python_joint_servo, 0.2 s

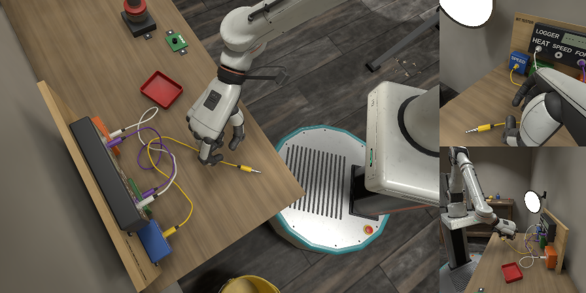R joints 2 35 108 -100 -63 101, 546 173 67, -33 28 -90, 57 82 4, 11, tips 24 43 155, 25 90 157, 9 62 106, -14 57 94, -30 55 85. Torso joints 529. Base. Camera 574 399 745, -1 -34 -94, -97 -21 9
arm.servo_j([0.038, 0.617, 1.891, -1.748, -1.104, 1.759])
arm.gripper.move(0.011)
arm.move_thumb(0.024, 0.043, 0.155)
arm.move_index(0.025, 0.090, 0.157)
arm.move_middle(0.009, 0.062, 0.106)
arm.move_ring(-0.014, 0.057, 0.094)
arm.move_little(-0.030, 0.055, 0.085)
torso.move(0.529)
base.move(0.000, 0.000, 0.000)

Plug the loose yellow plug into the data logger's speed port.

arm.servo_j([0.018, 0.671, 1.816, -1.825, -1.204, 1.768])
arm.move_index(0.024, 0.090, 0.156)
arm.move_little(-0.030, 0.056, 0.085)
